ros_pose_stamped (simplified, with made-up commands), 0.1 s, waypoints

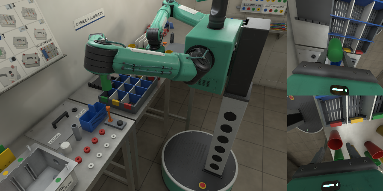R 394 -58 986, 1 -21 -98, 100 5 0, 74. L 555 278 1029, -2 0 -100, -100 -5 2, 48. Base. Camera -105 993 1618, 40 -68 -61, -88 -48 -4
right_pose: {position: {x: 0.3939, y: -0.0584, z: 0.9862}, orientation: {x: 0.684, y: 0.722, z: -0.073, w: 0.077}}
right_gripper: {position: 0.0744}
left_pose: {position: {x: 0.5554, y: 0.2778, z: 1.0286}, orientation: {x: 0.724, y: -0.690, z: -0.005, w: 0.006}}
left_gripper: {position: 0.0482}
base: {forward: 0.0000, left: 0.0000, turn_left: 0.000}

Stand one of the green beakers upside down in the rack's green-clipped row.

right_pose: {position: {x: 0.3934, y: -0.0585, z: 0.9868}, orientation: {x: 0.684, y: 0.722, z: -0.072, w: 0.076}}
left_pose: {position: {x: 0.5552, y: 0.2773, z: 1.0212}, orientation: {x: 0.724, y: -0.690, z: -0.001, w: 0.009}}
left_gripper: {position: 0.0384}
base: {forward: 0.0002, left: -0.0004, turn_left: -0.001}
